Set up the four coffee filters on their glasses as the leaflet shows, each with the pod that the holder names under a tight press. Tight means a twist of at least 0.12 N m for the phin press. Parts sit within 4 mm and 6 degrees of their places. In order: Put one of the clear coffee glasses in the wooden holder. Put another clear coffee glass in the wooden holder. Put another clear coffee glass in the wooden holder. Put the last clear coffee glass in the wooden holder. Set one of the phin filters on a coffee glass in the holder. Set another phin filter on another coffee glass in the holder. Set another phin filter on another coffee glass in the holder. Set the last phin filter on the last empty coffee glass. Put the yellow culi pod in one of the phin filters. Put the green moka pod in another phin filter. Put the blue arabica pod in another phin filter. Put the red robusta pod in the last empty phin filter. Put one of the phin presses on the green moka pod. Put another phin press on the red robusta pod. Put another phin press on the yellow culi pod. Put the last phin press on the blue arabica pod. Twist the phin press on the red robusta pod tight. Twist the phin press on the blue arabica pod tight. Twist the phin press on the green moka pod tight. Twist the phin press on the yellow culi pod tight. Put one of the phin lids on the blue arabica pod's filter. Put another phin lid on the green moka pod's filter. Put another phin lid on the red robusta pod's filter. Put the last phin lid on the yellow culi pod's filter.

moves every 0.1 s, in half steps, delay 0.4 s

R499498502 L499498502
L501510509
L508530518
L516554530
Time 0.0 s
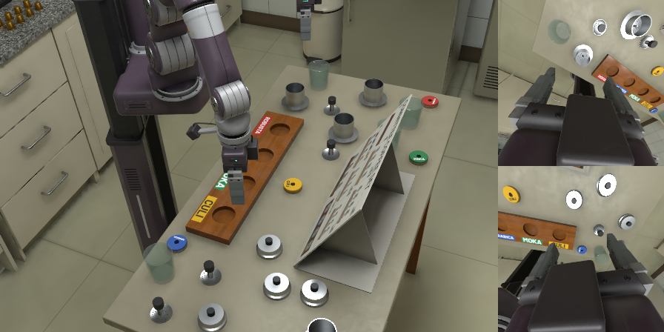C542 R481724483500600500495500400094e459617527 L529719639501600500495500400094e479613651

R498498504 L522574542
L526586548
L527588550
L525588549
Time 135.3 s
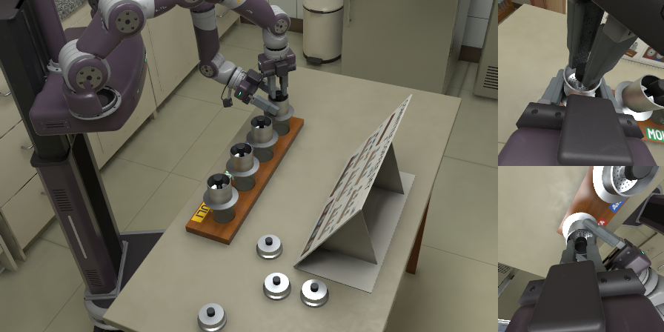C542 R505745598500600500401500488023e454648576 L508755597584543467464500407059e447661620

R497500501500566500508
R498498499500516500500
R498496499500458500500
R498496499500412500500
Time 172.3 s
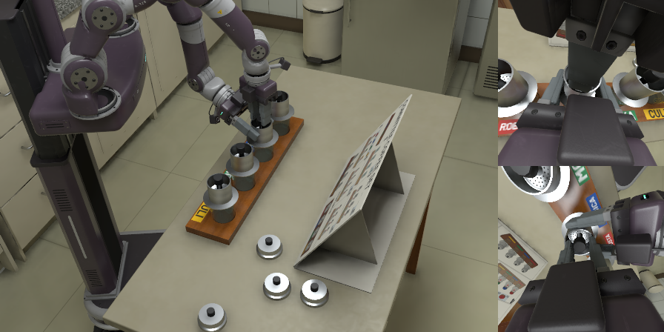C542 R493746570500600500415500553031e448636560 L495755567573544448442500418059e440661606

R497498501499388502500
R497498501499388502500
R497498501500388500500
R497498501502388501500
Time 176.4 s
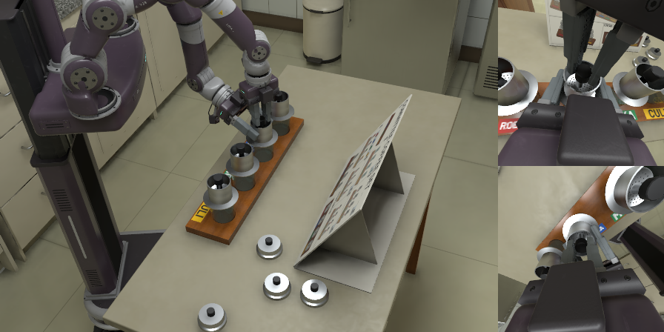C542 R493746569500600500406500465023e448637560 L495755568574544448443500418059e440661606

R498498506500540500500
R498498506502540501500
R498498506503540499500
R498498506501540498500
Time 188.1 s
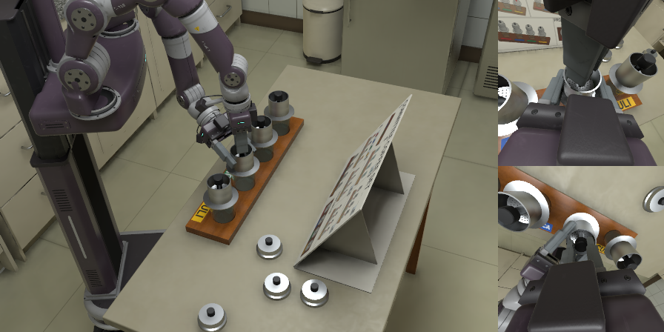C542 R480745541500600500499500400024e442630544 L481755539560544433425500434059e432663594

R497498503500610500500
R497498503500610500500
R497498503500610500500
R497498503501610498500
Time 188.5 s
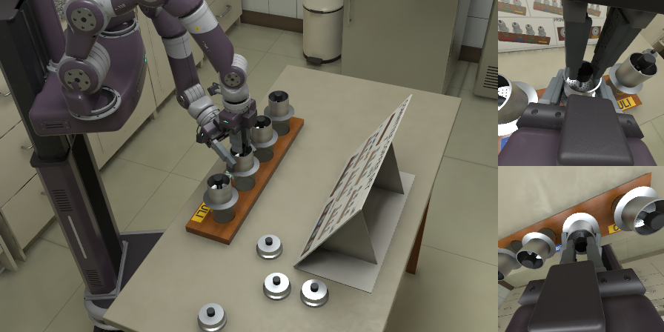C542 R480745541500600499426500432024e442630544 L481755539560544433425500433059e432663594

R497498503501610498500
R498498504500610500500
R498498504500610500500
R498498504500610500500
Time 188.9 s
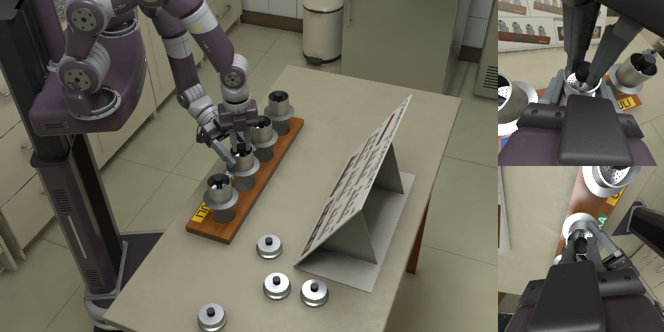C542 R480745541500600500400500508024e442630544 L481755539560544433425500433059e432663594

R498498504500610500500
R498498504500586500510
R498498504500542500507
hold
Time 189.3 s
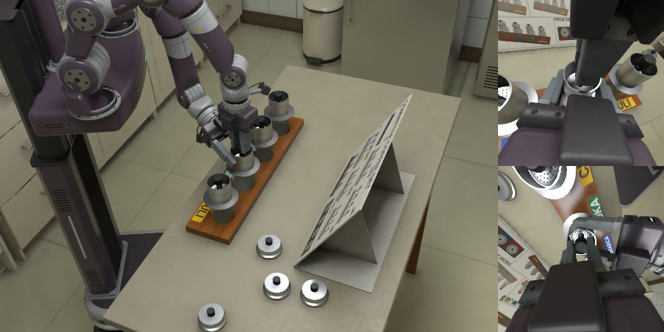C542 R480745541500600500438500578024e442630544 L482755539560544433425500433059e432663594

R497498501
R497498501501474498500
R497498501501430498500
R497498501500400500500
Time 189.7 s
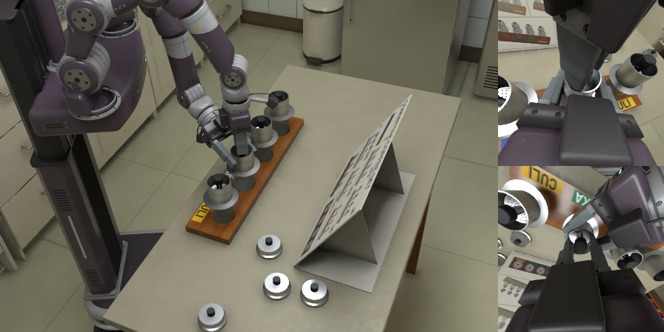C542 R480745541499600500483500599030e442630544 L482755539560544433425500433059e432663594

R499498502500390500500
R499498502500388500500
R497498501500388500500
R497498503500388500500
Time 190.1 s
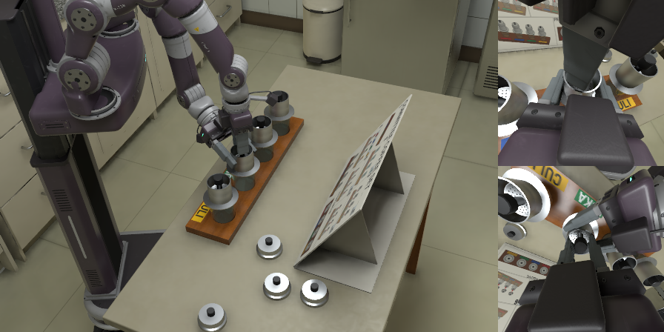C542 R480745541500600500451500587031e442630544 L482755539560544433425500433059e432663594

R498498504500388500500
R499498502500388500500
R497498501500386500500
R497498501500388500500
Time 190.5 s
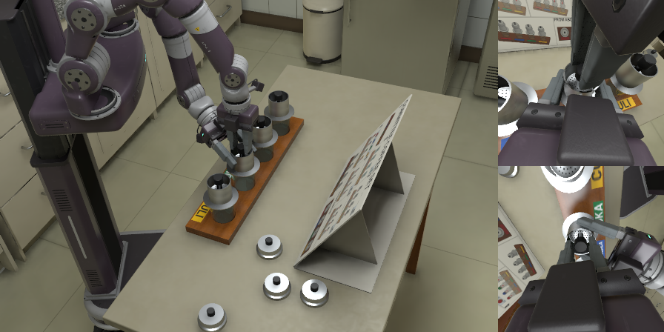C542 R480745541500600500403500523031e442630544 L482755539560544433425500433059e432663594

R497498501500388500500
R499498502500388500500
R499498502500388500500
R498498504500388500500
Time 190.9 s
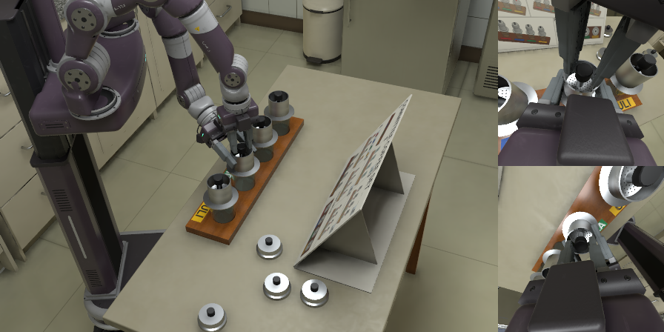C542 R480746541500600500418500442031e442630544 L482755539560544433425500433059e432663594

R497498503500388500500
R497498501500388500500
R497498501500388500500
R499498502500388500500
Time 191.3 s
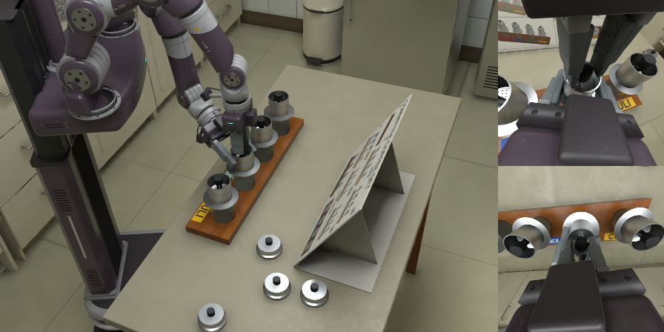C542 R480745541500600500488500401031e442630544 L482755539560544433425500433059e432663594

R499498502500388500500
R497498501500412500500
R497498501500458500500
R497498503500490500500
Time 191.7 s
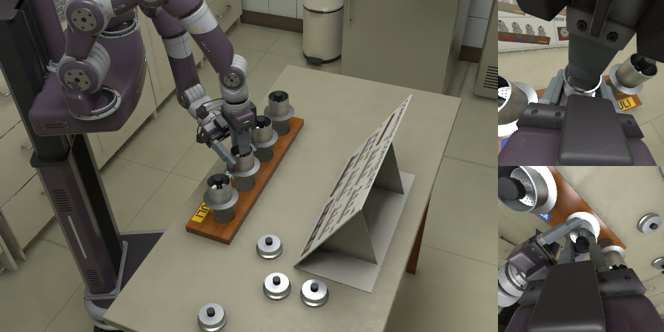C542 R480746541500600500566500425031e442630544 L482755539560544433425500433059e432663594

hold
hold
R499498502498500499481
hold
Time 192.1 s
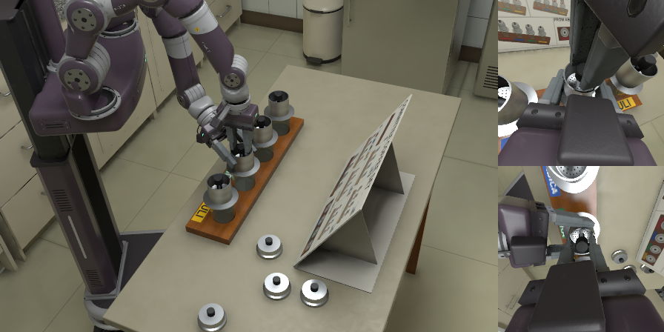C542 R480746541500600501594500466031e442630544 L482755539560544433425500433059e432663594

hold
hold
R497498501500526500500
R497498501500570500500
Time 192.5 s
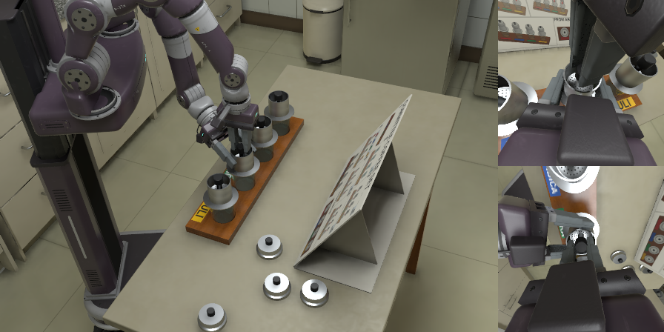C542 R480746541500600500594500466023e442630544 L482755539560544433425500433059e432663594

R497498503500600500500
R497498503500610500500
R497498503500612500500
R497498503500612500500
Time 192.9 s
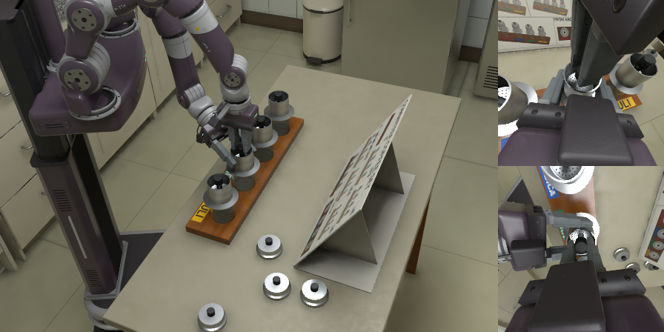C542 R480746541500600500583500445023e442630544 L482755539560544433425500434059e432663594

R497498503500612500500
R497498503500612500500
R497498503500612500500
R497498503500612500500
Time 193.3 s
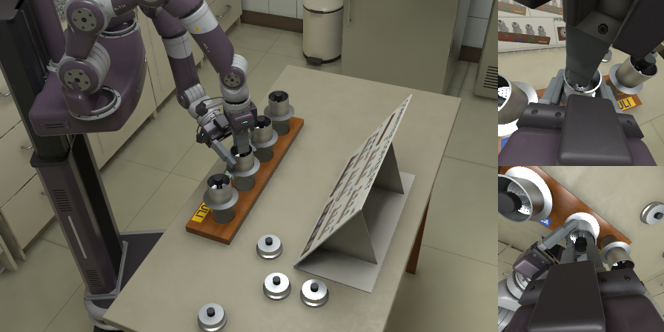C542 R480746541500600500515500401023e442630544 L482755539560544433425500433059e432663594

R497498503500612500500
R497498503500612500500
R497498503500612500500
R497500503502612501500
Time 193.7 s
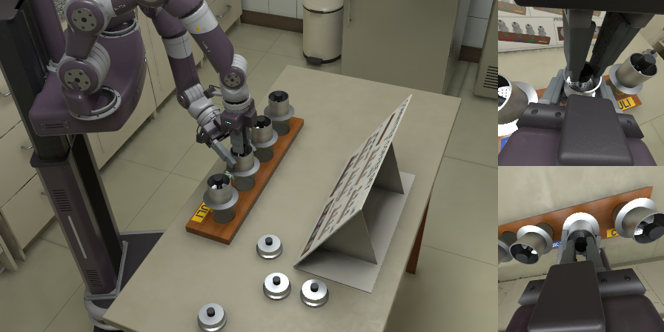C542 R480746541500600500437500422023e442630544 L482755539560544433425500433059e432663594

R497500503502612501500
R497498503500612500500
R497498503500612500500
R497498503500612500500
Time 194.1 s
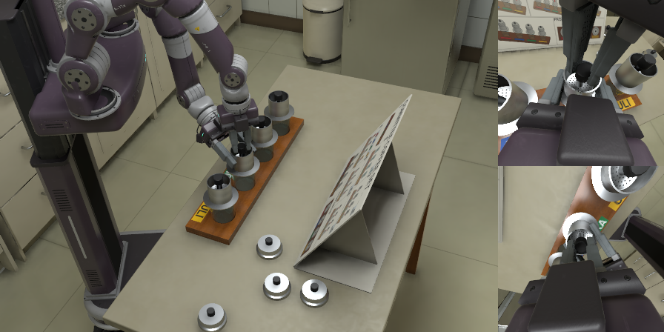C542 R480746541500600500400500495023e442630544 L482755539560544433425500433059e432663594

R497498503500612500500
R497498503500612500500
R497498503500588500510
R497498503500544500508
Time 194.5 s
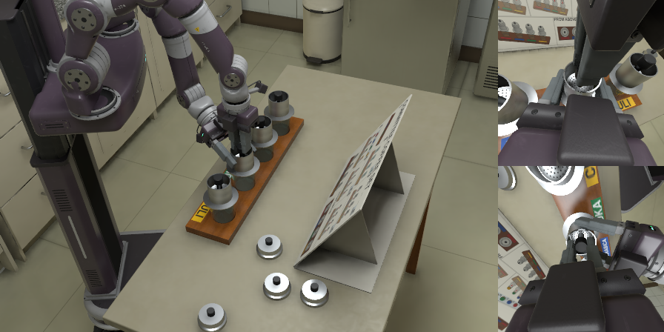C542 R480746541500600500429500571023e442630544 L482755539560544433425500433059e432663594

hold
R499498502
R499498502500474500500
R499498502500432500500
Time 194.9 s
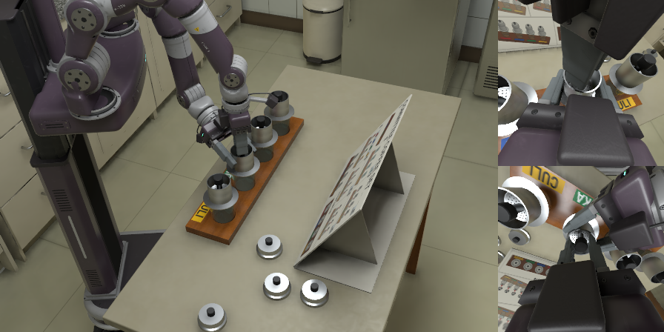C542 R479746541500600500483500598031e442630544 L482755539560544433425500433059e432663594

R499498502500400500500
R499498502500390500500
R497498501500390500500
R497498503500390500500
